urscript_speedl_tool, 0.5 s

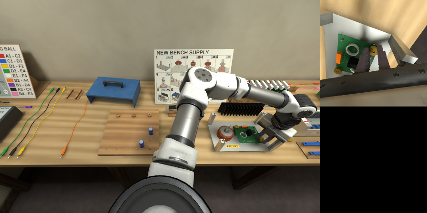R 465 570 314, -1 100 0, 54 1 -84, 18. Base. Head 0 48. Camera 609, 0 74 67, 100 0 0

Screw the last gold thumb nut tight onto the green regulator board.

speedl(in_tool([-0.001, 0.001, 0.000, 0.01, 0.00, 2.07]), a=5)
rq_move(254)
set_base([0.000, 0.000, 0.000])
set_head([0.00, 0.00])
